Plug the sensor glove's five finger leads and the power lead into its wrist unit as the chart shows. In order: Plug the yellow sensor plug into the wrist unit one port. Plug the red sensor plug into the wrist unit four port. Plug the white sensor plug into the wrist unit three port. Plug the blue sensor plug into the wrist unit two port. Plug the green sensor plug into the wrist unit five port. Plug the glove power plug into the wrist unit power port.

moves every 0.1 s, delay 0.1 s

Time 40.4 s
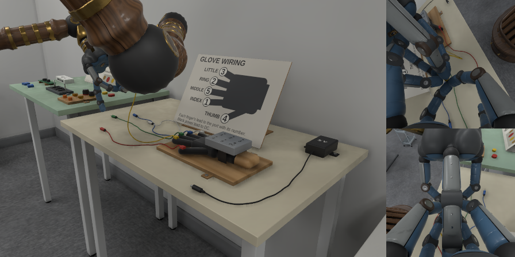C519 R444544496436565540577553536009t500487680i514500680m500515680r486500680e484510364 L439550500556576465447500415000t500508663i623500673m500492663r377500673e310507471

Rt500512492i480500487m500480487r519500487
Rt500518487i470500480m500470480r528500480
Ri471500479m500470479r528500480
R500498498i471500480m500471480
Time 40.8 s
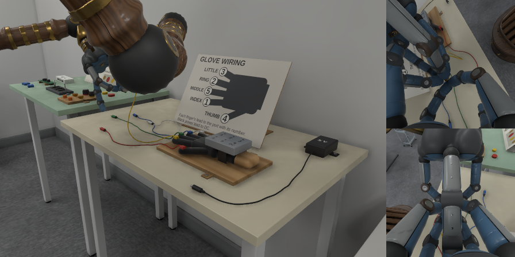C519 R444544497436565540577553536006t500488678i513500679m500513679r488500678e484510364 L439550500556576465447500415000t500508663i623500673m500492663r377500673e310507471

hold
Li501500500
Li499500501r501500501
R501498498 Lt500498499i499500500m500502499
R503497497 Lt500501500i499500500m500499500r501500500
R505494495 Lr500500499
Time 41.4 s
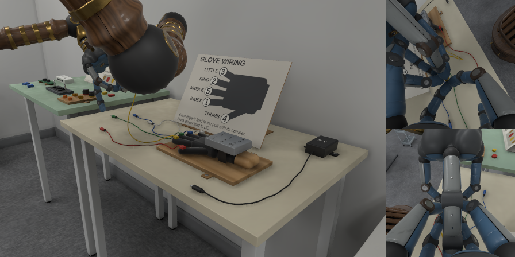C519 R444544496436565540577553536006t500488678i513500679m500513679r488500678e485510364 L439550500556576465447500415000t500508663i622500673m501492663r378500674e310507471

R508493493 Lt500502500m500498500r499500499
R513492490 L498498499t500505500i508500496m500495500r491500495
R519491486 L495497501t500510500i513500493m500490500r488500493
R526492482500496497500 L489496506t500511500i514500491m500489500r487500492
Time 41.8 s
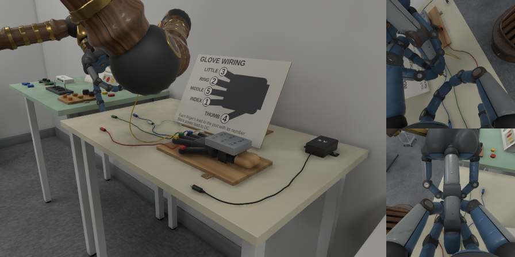C519 R449541493436565541577553536006t500488678i513500679m500513679r488500678e486510361 L438550500556576465447500415003t500512663i626500671m500489663r373500671e309507471

R533494478500490493500 L482495510t500507500i514500490r489500492
R535495478500487491500e525481502 L476495512502501503500i511500491r491500493
R534495480501485490500e526479504 L473497514506502507500i508500494r493500495
R534495481501484488500e525478506 L473501513509504511500
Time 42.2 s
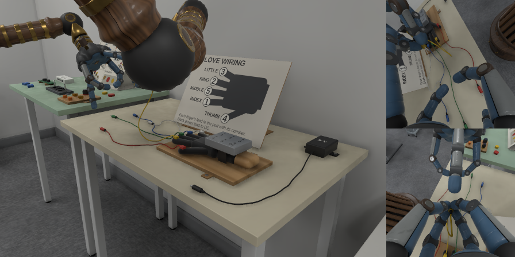C519 R463539485438571532576545547006t500488678i513500679m500513679r488500678e495504359 L429548505553578467447500415021t500520663i643500660m500480663r360500662e304503473

R534495481500484488500e523478506 L475507511510505513500i502500499r497500498
R534493481500485488500e522477506 L478514508511506514500r497500498
R533493481500484489500e521477505 L482521505511506514500
R533493481500484489500e520477504 L487525503511505515500i501500498
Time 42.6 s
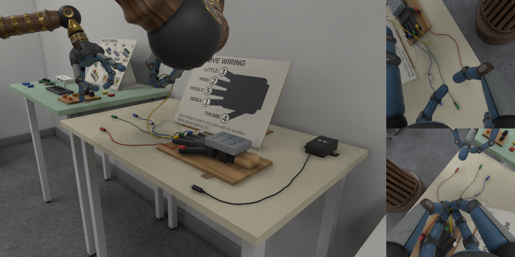C519 R478537477445581520570531564006t500488678i513500679m500513679r488500678e504496360 L418554511535591477440502420021t500520663i645500659m500479663r354500658e301496479

R534493482500485488500e519478503 L492528501511505515500
R534492483501485488500e519479502 L495530500511505514500i503500497
R533492483501485489500e518480501 L497531499512505514500i503500497
R533492482500485489500 L498528498511505513500i503500497
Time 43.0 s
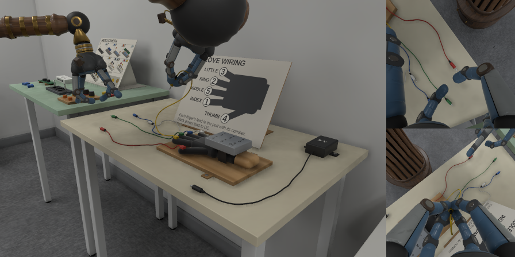C519 R494535469457589510558519580006t500488678i513500679m500513679r488500678e512488359 L414567512513599490434501425021t500520663i642500661m500479663r354500658e307493486

R533493481500484488500 L499525498508504510500i503500497
R533494482501485488500i472501480m501471480r527500481 L500519498505502506500i503500497
R533494482501485488500 L500512498i503500497
R532495482500485489500e514482493 L500506498
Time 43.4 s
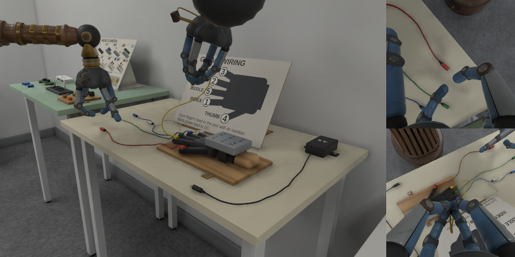C519 R509532462471596504540509591005t500488678i513500679m500513679r488500678e518482356 L414577513500600500430500428021t500520663i640500663m500479663r354500658e313494488

R533496481500485489500e514483491 L499503499i506500494
R532503482501485488500e511488489 L499501499
R529510484501485488500e508493488 L500500498
R519521489501486489500e503499492
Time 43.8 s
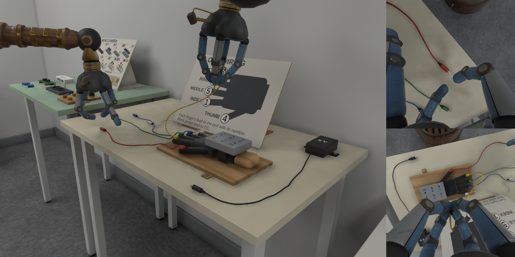C519 R524533454488599500519502598005t500488678i513500679m500513679r488500678e523477350 L413579513500600500430500428021t500520663i640500663m500479663r354500658e313494487

R507532494501488490500e498506496 L500499499
R500534498500492493500
R498526499500496497500
R498516499
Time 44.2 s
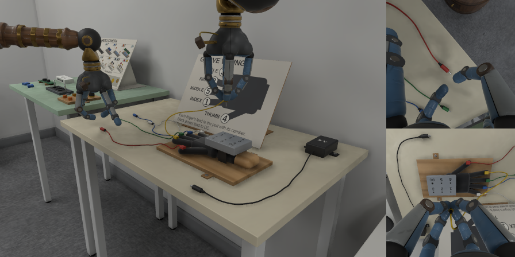C519 R528546452500600499504501600005t500488678i513500679m500513679r488500678e522480348 L413579513500600500430500428021t500520663i640500663m500479663r354500658e313494487

R499509498
R500503498
hold
hold
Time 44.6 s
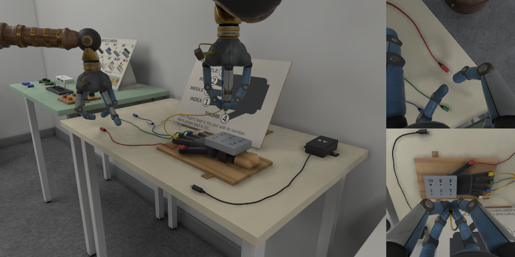C519 R527550452500600500503500600005t500488678i513500679m500513679r488500678e521481348 L413579513500600500430500428021t500520663i640500663m500479663r354500658e313494487

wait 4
Ri472502480
hold
hold
R500504498 L500504499
R500511498 L500510499
R500519499501500499500 L501517499e507503500
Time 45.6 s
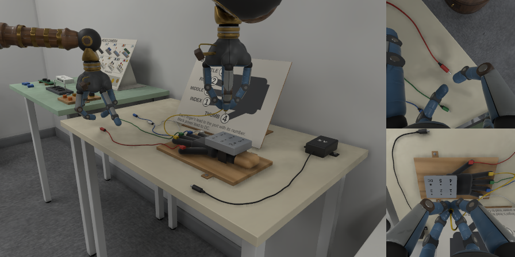C519 R527551452500600500503500600005t500488678i513500679m500513679r488500678e520482348 L413581513500600500430500428021t500520663i640500663m500479663r354500658e313495487

R500524499 L501520499501500500500
R500522498 L500517499
R500515499 L500512498
R500508499 L499506499
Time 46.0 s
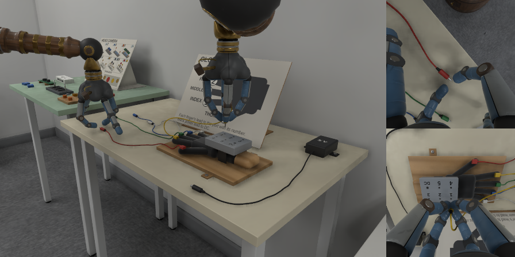C519 R528561452500600500503500600005t500488678i513500679m500513679r488500678e518486348 L414588513500600500430500428021t500520663i640500663m500479663r354500658e315497486

R499503498 L500503499
hold
R500500499
hold
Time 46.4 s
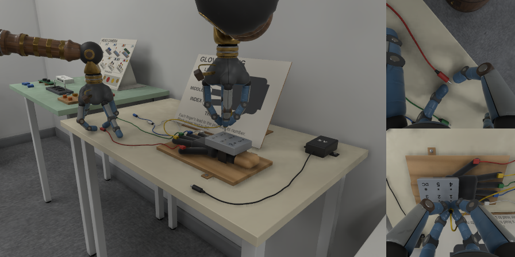C519 R527562452501600500503500600005t500488678i513500679m500513679r488500678e517486348 L414590513500600500430500428021t500520663i640500663m500479663r354500658e315497486

hold
hold
Lt500497500m500503500
Lt500495500m500505500
R499501498500500501500 Lt500495500m500505500
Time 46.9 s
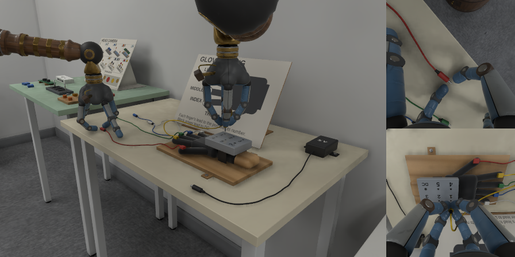C519 R528562452501600500503500600005t500488678i513500679m500513679r488500678e517486348 L414590513500600500430500428017t500518663i640500663m500481663r354500658e315497486

R499503498 Lt500495500m500506500
R500504499 Lt500495500m500506500
R500504499e501497504 Lt500495500m500506500
R500505498 Lt500495499m500506499
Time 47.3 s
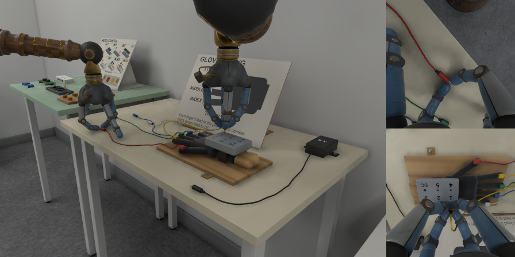C519 R527564452500600500503500600005t500488678i513500679m500513679r488500678e517486348 L414590513500600500430500428003t500511663i640500663m500488664r354500658e315497486

R500504498 Lt500495499m500506499
R499505498 Lt500499499i506500495m500503498
R500506499 Lt500498498i503500497m500505496r503500502
R500508499 Li500501500r505500504
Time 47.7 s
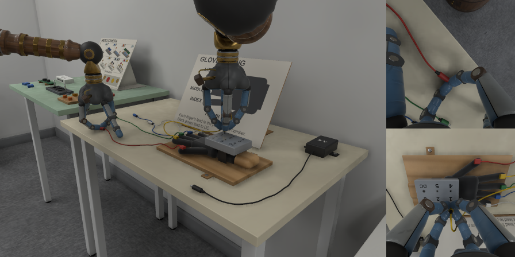C519 R527566452500600500503500600005t500488678i513500678m500513679r488500678e517487348 L414590513500600500430500428000t500509662i643500660m500492662r355500659e315497486

R500507498 Lt500496498i495500504m500505497r507500506
R500508498i472502481m500471480r527501482 Lt500497499i492500506m500503498r508500506
R500510498 Li492500506r508500506
R500511498 Li492500506m500504497r508500506
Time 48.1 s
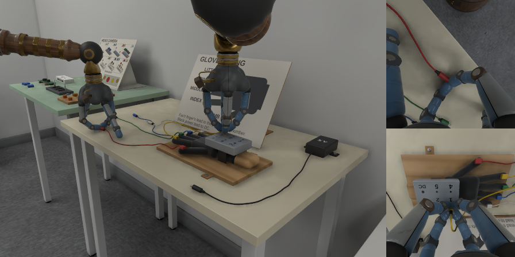C519 R527568452500600500503500600005t500488678i513500678m500513678r488500678e516487349 L414590513500600500430500428000t500508663i636500666m500492663r364500666e315497486

R500510498i472500481r527500481 Lt500497498i492500505r508500505
R499512498 L500500499t500497497i493500505m500506496r508500505
R500500499 L501500499t500496496i493500505m500507495r508500505
Li492500505r508500505
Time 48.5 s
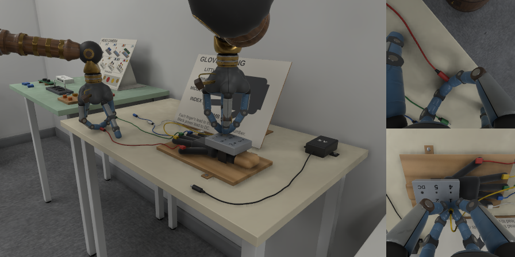C519 R527568452500600500503500600005t500488678i513500678m500513678r488500678e516487349 L414590513500600501430501428000t500508662i632500669m500492663r368500668e315497486

Li494500503r508500505
Li496499502
L499501499i493499504r508499505
Li492499505r508499505
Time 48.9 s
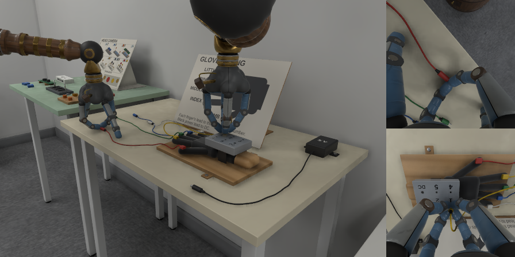C519 R527568452500600500503500600005t500488678i513500678m500513678r488500678e516487349 L414589513500600500430500428000t500508662i631501669m500493663r368500669e315497486

Rt500513492i479500487m500480487r520500487 Lt500495496m500507494
R500500498t500504498i494500497m500494497r506500497 Lt500494496m500508494r508500505
R500499498t500499500i501500500m500501500r499500500 Lt500494495i492500505m500509493
Rt500499500i501500500m500501500r499500500 Lr508500505
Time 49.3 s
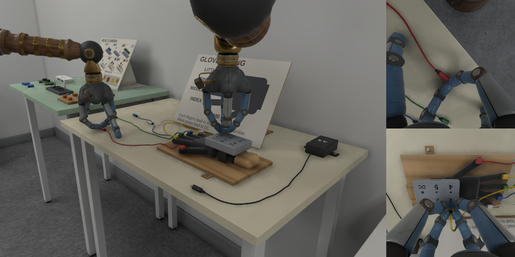C519 R527568452500600500503500600008t500487678i514500679m500514679r487500679e516487348 L414589513500600500430500428000t500508663i630500670m500492663r369500669e315497486

Rt500499499i501500499r499500499
hold
hold
R500487499t500497500i502500500m500502499r497500500 L499501499
R500473499t500491501i510500500m500510499r491500501 L499500499
